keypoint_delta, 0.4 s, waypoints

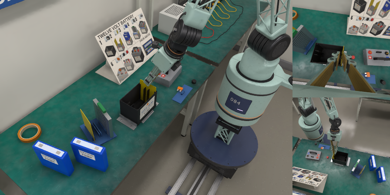R 42 754 842, -36 90 24, 58 1 81, 14. Base. Camera 932, 3 72 69, 100 -3 0

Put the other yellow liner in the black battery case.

R431465442500500504510501507
